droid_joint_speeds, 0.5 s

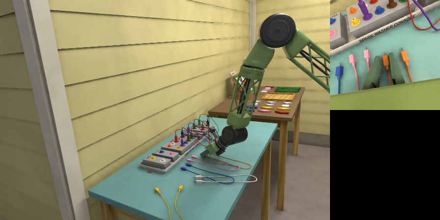R joints -16 42 124 36 -38 169, 870 147 827, 75 -16 -64, -20 -98 0, 22. Torso joints 554. Base. Camera 355 1209 1400, 55 -80 -26, -83 -55 -8

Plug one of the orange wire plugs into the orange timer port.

[0.00, 0.00, 0.00, 0.00, 0.00, 0.00, 0.99, 0.000, 0.000, 0.000, 0.000]
